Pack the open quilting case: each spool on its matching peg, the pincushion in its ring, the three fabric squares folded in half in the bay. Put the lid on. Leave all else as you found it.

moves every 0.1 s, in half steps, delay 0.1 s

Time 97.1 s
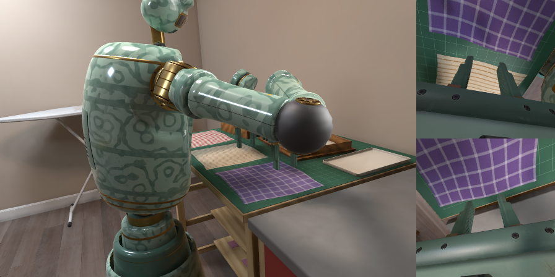C516 R547574437500600501596500526042e537527366 L530573490500600500406500466043e510539557

R493500495497494501500 L505502481501508498500
R497500497500496500500 L503502493498504499500
hold
R498498499500500500500
hold
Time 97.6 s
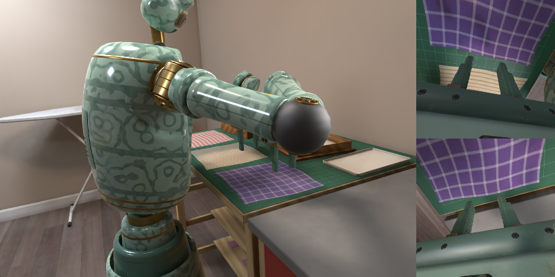C516 R547574436500600500595500530042e537527365 L530574488500600500404500470043e510539555

hold
R498510499 L500508500
R498520499 L498518499
R498526499 L500526500
R498528499500502500500 L500530500500502500500
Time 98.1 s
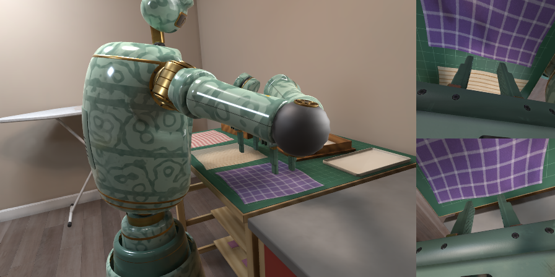C516 R547577436500600500596500530042e536528365 L530577488500600500404500470043e509542554

R498534499 L500534500
R496538499 L497538501
R497538497 L497538501e481538493
R499534497500502500500 L500534500500502500500e481536493
R498528499 L500528500e484530492
